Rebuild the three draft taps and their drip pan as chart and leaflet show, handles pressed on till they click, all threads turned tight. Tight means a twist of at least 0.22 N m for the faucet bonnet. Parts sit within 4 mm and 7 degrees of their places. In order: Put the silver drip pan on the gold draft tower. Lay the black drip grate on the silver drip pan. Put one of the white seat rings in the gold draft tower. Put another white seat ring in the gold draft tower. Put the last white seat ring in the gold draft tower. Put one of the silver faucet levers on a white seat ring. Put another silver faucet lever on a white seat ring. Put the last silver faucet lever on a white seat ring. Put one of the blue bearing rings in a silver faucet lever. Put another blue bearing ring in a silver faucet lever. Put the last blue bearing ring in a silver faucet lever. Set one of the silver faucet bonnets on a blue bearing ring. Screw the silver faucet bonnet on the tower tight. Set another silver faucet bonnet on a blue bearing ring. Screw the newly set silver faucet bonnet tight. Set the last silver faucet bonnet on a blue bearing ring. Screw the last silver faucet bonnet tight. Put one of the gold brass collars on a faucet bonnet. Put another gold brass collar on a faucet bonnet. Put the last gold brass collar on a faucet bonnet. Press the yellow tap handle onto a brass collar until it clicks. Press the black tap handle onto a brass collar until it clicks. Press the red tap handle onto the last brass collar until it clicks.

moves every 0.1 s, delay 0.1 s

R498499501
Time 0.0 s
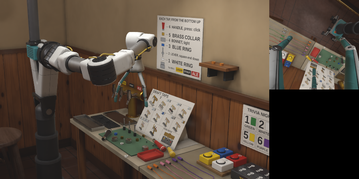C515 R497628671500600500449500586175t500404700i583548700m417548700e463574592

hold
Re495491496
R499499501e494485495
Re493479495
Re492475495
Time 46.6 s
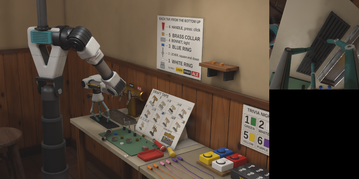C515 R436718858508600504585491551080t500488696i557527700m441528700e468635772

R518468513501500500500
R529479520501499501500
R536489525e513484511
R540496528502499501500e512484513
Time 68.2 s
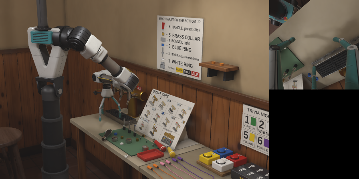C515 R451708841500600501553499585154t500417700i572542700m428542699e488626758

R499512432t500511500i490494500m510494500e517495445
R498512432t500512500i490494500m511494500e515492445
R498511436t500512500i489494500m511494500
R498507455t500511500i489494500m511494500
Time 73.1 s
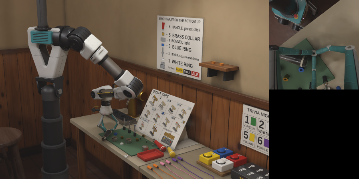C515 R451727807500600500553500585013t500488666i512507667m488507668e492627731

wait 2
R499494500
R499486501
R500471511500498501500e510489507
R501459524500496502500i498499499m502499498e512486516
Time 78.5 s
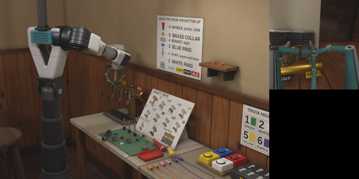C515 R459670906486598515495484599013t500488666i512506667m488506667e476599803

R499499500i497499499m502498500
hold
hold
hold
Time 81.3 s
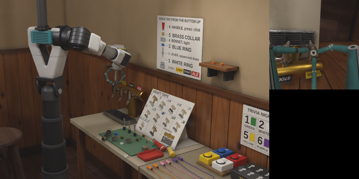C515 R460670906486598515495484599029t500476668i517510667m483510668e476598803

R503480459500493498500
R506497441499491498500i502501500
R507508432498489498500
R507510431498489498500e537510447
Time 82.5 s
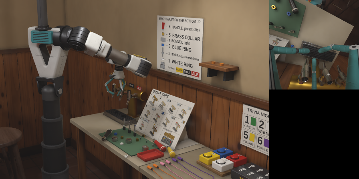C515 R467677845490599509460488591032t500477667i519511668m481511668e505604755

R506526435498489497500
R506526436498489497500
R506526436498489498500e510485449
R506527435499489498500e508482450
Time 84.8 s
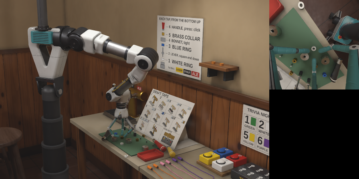C515 R477715756500600500418499558032t500477667i519511668m481511668e510582696

hold
hold
R499517501
R499532501
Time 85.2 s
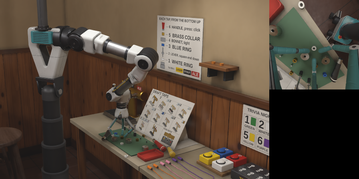C515 R477715756499600500418499558032t500477667i519511668m481511668e510582696

R499537501
R499528500
R499516499
hold
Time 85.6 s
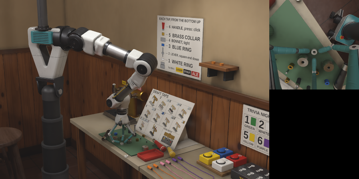C515 R477726756499600500418499558032t500477667i519511668m481511668e509590699

hold
Rt500502500i497499500m503499500
Rt500505500i496498500m505497500
Ri496498500
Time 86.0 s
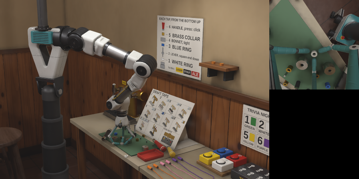C515 R477728756499600500418499558031t500478667i519511668m481511668e508591699

Rt500505500i496497500m504497500
Rt500505500i496497500m504497500
Rt500505500i496497500m504497500
Rt500501500i499500500m505498500
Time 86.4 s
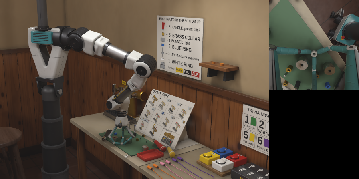C515 R477728756500600500418499558018t500484667i514508668m487507668e508591699

Rt500501499i497499498m503499498
Rt500502498i496498497m503499497
Ri496498498
Ri497499499m502499499
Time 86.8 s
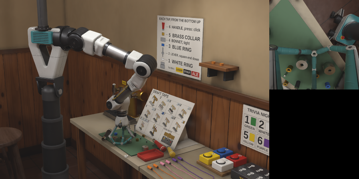C515 R477728756500600500418499558016t500486667i513507667m488507667e508591699

Rm502499499
hold
Ri497498499
hold
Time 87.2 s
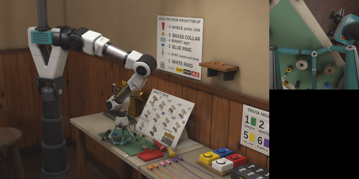C515 R477728756500600500418499558016t500486667i513508667m488507667e508591699

R499496500i497498498
R499490500m503499499
R499478507500501499500
R498465519500504500500
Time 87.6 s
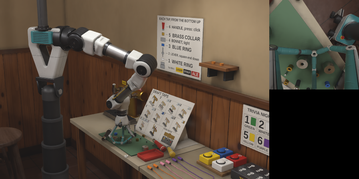C515 R477726756500600500418499558016t500486667i513507667m488507667e508590699

R498457533499508500500
R497456545499511500500
R497457553499512500500
R497458557500512500500e506505524
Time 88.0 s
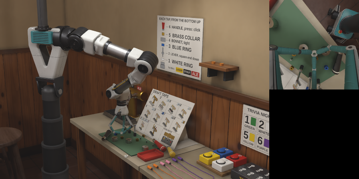C515 R477712768500600500424500565016t500486667i513507667m488507667e510587700

R497459558500513500500
R497459558500513500500
R497459557499513500500
R496458557500513500500
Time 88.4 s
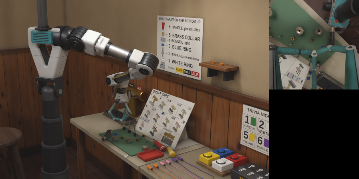C515 R477699788500600500435500576016t500486667i513507667m488507667e512590710

R496459558500513500500
R497460558500513499500
R497462560500513499500
R497465561500513500500
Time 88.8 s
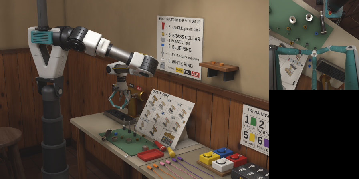C515 R476685808500600500448500585016t500486667i513507667m488507667e512595724

R496469563500513500500
R496473564500513500500
R496476566500513500500
R497479567500513499500e486503559
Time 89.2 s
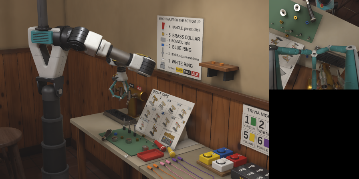C515 R476675830500600500462500592016t500486667i513507667m488507667e510600743

R496481568500513499500
R496482568500513499500
R496483568501513500500
R497483568501513500500
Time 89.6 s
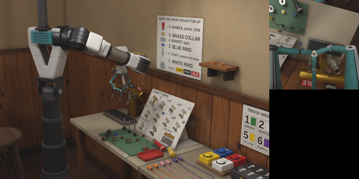C515 R475669854500600499477501597016t500486667i513507667m488507667e504601764

R497483567501513499500
R496482567501513499500
R496485555501511499500
R497490533
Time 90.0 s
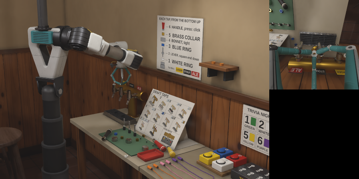C515 R474663877499600499492501600016t500486667i513507667m488507667e493599785

hold
hold
hold
hold
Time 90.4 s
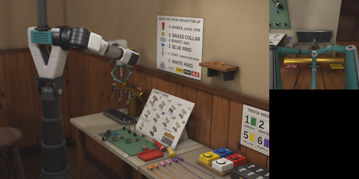C515 R474662883500600500496500600016t500486667i513507667m488507667e489596792

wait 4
R498499499
hold
hold
hold
R498510499
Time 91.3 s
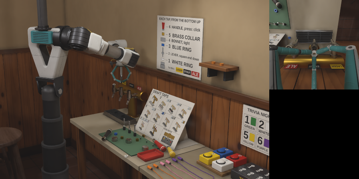C515 R474662883500600500496500600016t500486667i513507667m488507667e489597792

R498521499
R498526498
R498521499
R499512499
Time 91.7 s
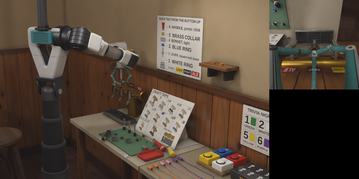C515 R474668882500600500496500600016t500486667i513507667m488507667e488599792

hold
hold
hold
R498499500
hold
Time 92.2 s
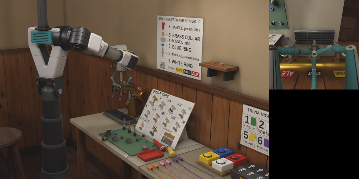C515 R474671882500600500496500600016t500486667i513507667m488507667e487600791

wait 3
R498500499
R498502499
hold
hold
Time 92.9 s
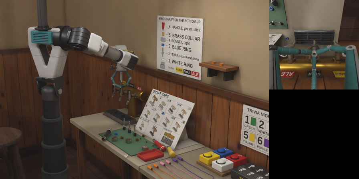C515 R474672882500600500496500600016t500486666i513507667m488507667e487601791

hold
Rt500501500i498499499m501499499
Rt500500501i499500500m500500501
Rt500499500i501500500m499500500
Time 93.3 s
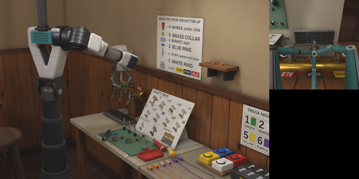C515 R474672882500600500496500600016t500486666i513508667m488507667e487601791

Rt500498500i502501500m498501500
Rt500497500i502501500
Rt500496500i503502500m497502500
Rt500496500i504502500m496503500
